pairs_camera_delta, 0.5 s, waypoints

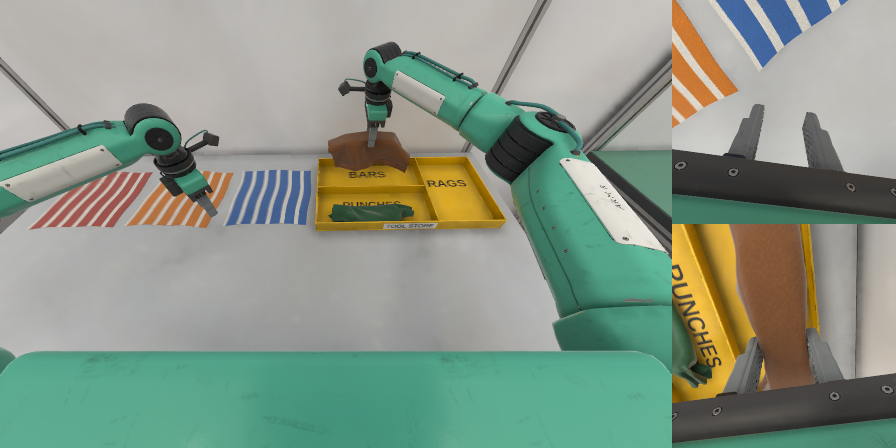R 110 -274 712, -1 53 85, -2 -85 53, 43. L -329 -44 571, 1 61 80, 72 55 -42, 39. Base. Head 0 52. Camera 1356, 0 -61 -79

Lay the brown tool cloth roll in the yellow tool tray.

R: position x=+7 y=+2 z=+28 rotation rx=+0.5 ry=+0.0 rz=-0.1 grip=-9 | L: position x=+0 y=+0 z=-1 | base forward=+0 left=+0 turn_left=+0.0 | head pan=+0.1 tilt=+0.0
